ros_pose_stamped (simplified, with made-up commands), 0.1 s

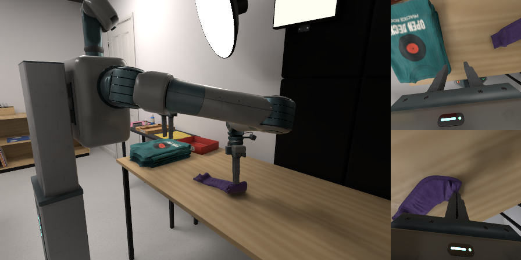R 523 -295 68, -9 -13 -99, -54 -82 16, 3. L 466 161 198, 0 0 -100, 0 -100 0, 51. Base. Camera -214 -867 512, 64 74 -22, 76 -65 0
right_pose: {position: {x: 0.5227, y: -0.2945, z: 0.0683}, orientation: {x: 0.955, y: -0.286, z: -0.025, w: 0.077}}
right_gripper: {position: 0.0025}
left_pose: {position: {x: 0.4656, y: 0.1606, z: 0.1980}, orientation: {x: 1.000, y: 0.000, z: -0.001, w: 0.000}}
left_gripper: {position: 0.0505}
base: {forward: 0.0000, left: 0.0000, turn_left: 0.000}

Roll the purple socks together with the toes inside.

right_pose: {position: {x: 0.5267, y: -0.2883, z: 0.0708}, orientation: {x: 0.952, y: -0.285, z: -0.032, w: 0.110}}
right_gripper: {position: 0.0033}
left_pose: {position: {x: 0.4657, y: 0.1610, z: 0.1979}, orientation: {x: 1.000, y: 0.000, z: -0.001, w: 0.000}}
